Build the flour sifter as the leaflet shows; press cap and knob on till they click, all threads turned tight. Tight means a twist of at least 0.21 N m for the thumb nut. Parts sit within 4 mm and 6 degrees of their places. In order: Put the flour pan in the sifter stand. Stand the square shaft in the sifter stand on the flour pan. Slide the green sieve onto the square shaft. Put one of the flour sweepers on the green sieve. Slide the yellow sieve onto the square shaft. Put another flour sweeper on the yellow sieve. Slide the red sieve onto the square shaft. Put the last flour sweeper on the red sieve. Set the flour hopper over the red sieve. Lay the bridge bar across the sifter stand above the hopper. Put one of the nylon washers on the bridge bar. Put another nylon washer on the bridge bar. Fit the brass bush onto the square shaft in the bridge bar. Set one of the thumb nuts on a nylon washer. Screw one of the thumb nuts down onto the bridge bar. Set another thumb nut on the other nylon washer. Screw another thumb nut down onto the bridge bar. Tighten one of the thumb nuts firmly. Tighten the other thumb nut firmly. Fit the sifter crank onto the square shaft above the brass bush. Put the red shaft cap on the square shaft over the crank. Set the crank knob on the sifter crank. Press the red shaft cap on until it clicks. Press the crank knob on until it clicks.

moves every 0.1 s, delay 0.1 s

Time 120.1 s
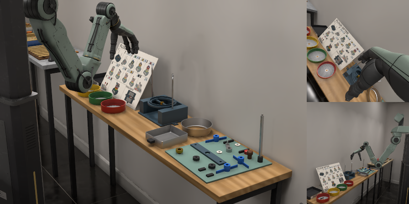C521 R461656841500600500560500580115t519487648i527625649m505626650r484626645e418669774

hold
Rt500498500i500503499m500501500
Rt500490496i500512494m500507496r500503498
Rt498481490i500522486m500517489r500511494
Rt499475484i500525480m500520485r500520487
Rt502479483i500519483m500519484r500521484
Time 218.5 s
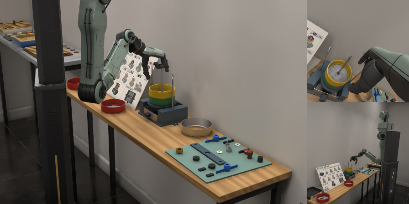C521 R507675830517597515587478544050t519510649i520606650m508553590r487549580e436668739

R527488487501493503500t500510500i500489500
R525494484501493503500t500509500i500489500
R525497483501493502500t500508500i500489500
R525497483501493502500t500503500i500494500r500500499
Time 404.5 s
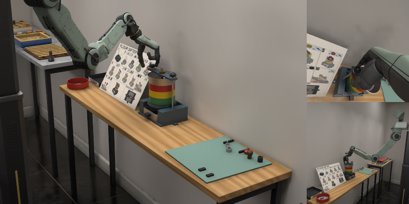C521 R495677865500600500599500517029t520524649i519592650m508552589r486548580e424648784

R485500489i502484498
R482500497
R481500504i502486497
R484500511
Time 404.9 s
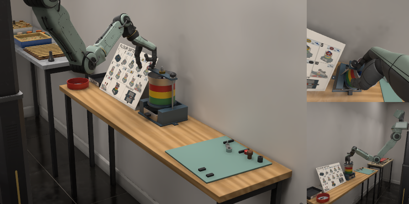C521 R489677861500600500599500517023t520524649i520580649m508552589r486548580e421650782

R489501513i500502500
R496500514i499510502
R502499513i499511502
R507499511i499508501
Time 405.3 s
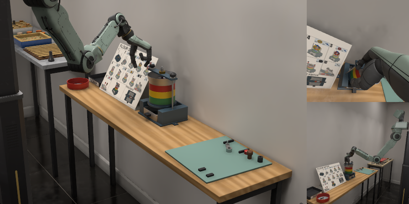C521 R485677867500600500598500517024t520524649i520582649m508552589r486548580e421648786

R511500510
R514501504i499505501
R516501498i499506501
R516501491i498507501
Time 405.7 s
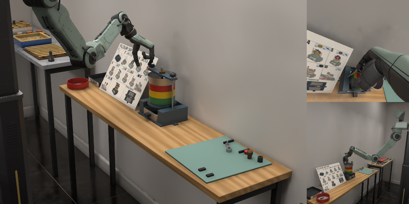C521 R490677871500600500598500518025t520524649i521584650m508552589r486548580e424645788

R512501485
R506501480i497506500
R500501479i497500500
R492500483i498495500
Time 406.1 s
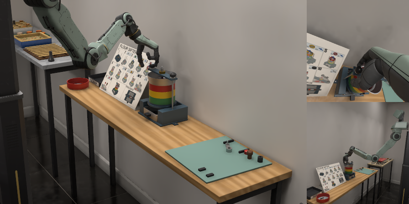C521 R494677866500600500598500518031t520524649i519595650m508552589r486548580e424648784

R487500489i500493500
R484501496i500491499
R483501502i501490499
R484500509i501488498
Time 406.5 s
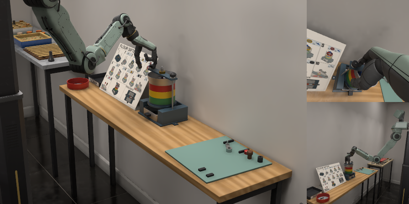C521 R490677861500600500599500516030t520524649i518594651m508552589r486548580e421651782

R487500515
R492500521i501492499
R500501519i500499500
R508501513i500502501
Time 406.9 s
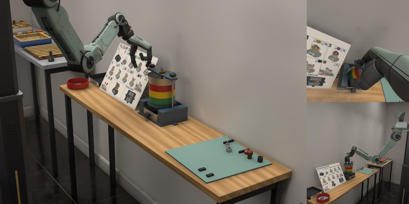C521 R485677867500600500599500517025t520524649i520584649m508552589r486548580e420648786

R513499507i500504501
R514499501
R515499498i499505501
R515500492i498507501
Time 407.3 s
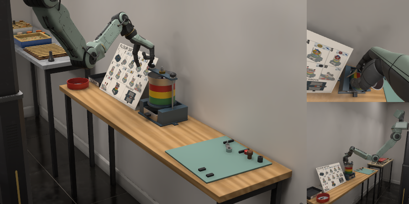C521 R490677871499600500598501518024t520524649i521583650m508552589r486548580e424645788

R513500486
R508501480i497507500
R502501476i496504499
R492500480i497497499
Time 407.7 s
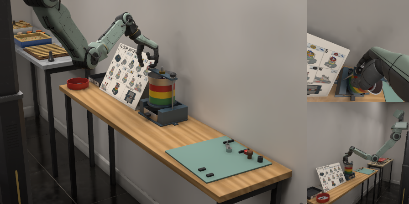C521 R494677866500600500598500518030t520524649i520595651m508552589r486548580e424648784

R485500488i499494499
R483500498i499494500
R483501504i500491499
R485501510i500490499
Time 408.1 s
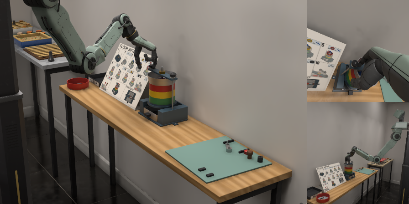C521 R489677861500600500599500517030t520524649i518594650m508552589r486548580e421651782

R487500514i501490499
R489500515i501489499
Ri501488499
Ri500497500
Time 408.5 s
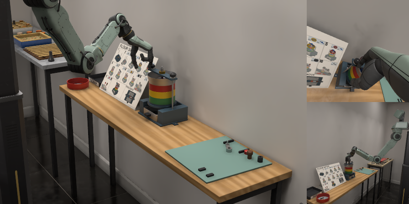C521 R485677865500600500599500516025t520524649i520584649m508552589r486548580e420650784

R501501501i500502501
R503499496i500504501
hold
R500499499i499504500
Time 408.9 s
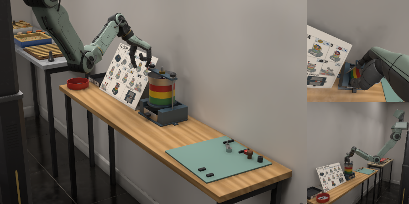C521 R485677865500600500598500517025t520524649i520585650m508552589r486548580e420650784

R495496500
R489489499i499503500
R490482498i500501500
R495478498i500499500
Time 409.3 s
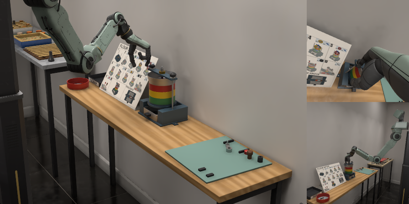C521 R482674865500600500598500517027t520524649i519588650m508552589r486548580e419650784

R499484500
hold
R501500501
hold
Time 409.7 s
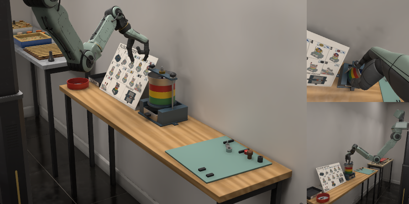C521 R482669865500600500598500517027t520524649i520588650m508552589r486548580e419649785

hold
hold
Rt500499500i500502500
Rt499492502i501510502m499502509
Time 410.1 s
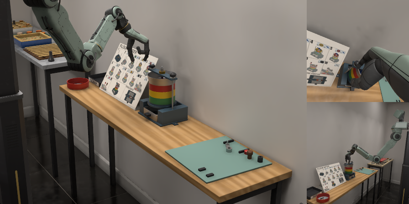C521 R482668865500600500598500517027t520524649i520588650m508552589r486548580e419649785

Rt499479502i502522502m498511535
Rt500470500i505529500m498541555
Rt501472497i508522498m498566547
Ri508516497m502552525
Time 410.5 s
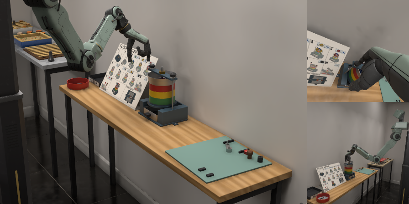C521 R482668865500600500598500517077t519499650i523615652m506576638r486548580e419649785

Rt500492498i506507498m502532503
Rm502515500
hold
hold
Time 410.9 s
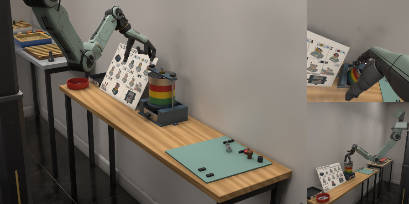C521 R482668865500600500598500517115t519487648i530623650m508623650r486548580e419649785

R503500500500495500500t500503501i500498500m500494500
R505500501500490500500t500506501i500494500m500489500
R506500501500487500500t500509501i500492500m500489500
R506501500500485500500t500510501i501493499m500490500
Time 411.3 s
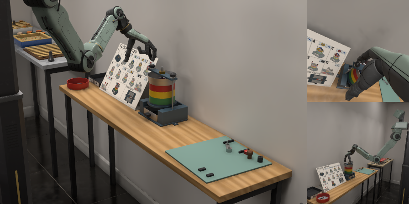C521 R483668865500600500596500527107t519492649i530617651m508617650r486548580e421649784

R506501500500481500500t500510500i501493499m500491500
R506500501500477500500t500511500i500492500m500490500
R507500501501472500500t500510500i500490500m500489500
R507501501501468500500t500510500i500490500m500489500
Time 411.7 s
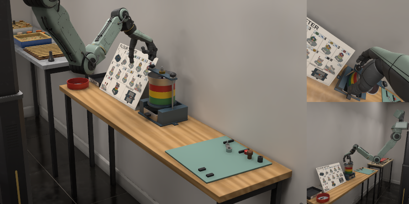C521 R486669865500600499583501556082t520505649i531607650m508605650r486548580e424651779

R507501501500466500500t500510500i500490500m500489500
R507500501500465501500t500509500i500490500m500489500
R507500501501465501500t500509500i500490500m500489500
R507500501501466501500t500509500i500494500m500495500
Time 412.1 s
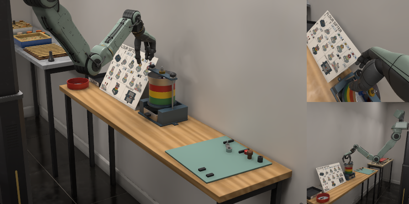C521 R489669866500600499544501590057t519516649i531594650m508591650r486548580e432649777

R507500501500466501500t500509500i500494500m500496500
R507500501500466500500t500501499i500497499m500497499
R507500501501466500500t500504499i500494499m500496499r500500498
R507500501500466501500t500502500i500499500m501500500r500500501
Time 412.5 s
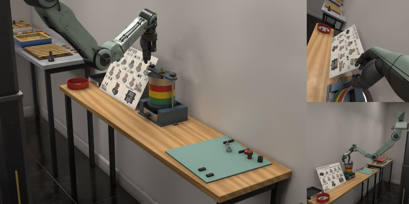C521 R492669866501600499493501600043t519524649i531587650m508585650r486548580e443641780

R508500501500468501500t500503500i500499500m501500500r501500500
R507500501500470501500t500501500i500502500m500502500r500500501
R507500501500475500500i500501500
R506500501500480500500
